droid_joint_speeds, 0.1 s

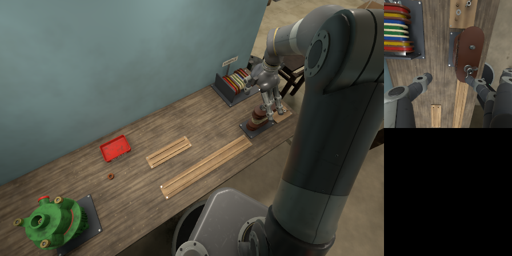R joints -25 31 -7 96 -12 62 118, 595 193 207, 0 0 -100, -48 -88 1, 77, tips 0 -49 176, 30 122 159, 0 51 178, -30 125 157. Torso joints 794. Base. Head 29 60. Camera -2 189 846, 44 24 -87, 49 -87 0

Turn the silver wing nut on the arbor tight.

[0.10, 0.18, -0.01, -0.30, -0.02, 0.15, -0.15, 0.53, 0.000, 0.000, 0.000, 0.000, 0.000, 0.000, 0.000, -0.011, -0.004, 0.000, 0.000, 0.000, 0.000, 0.000, 0.000, 0.00, 0.00, 0.00]
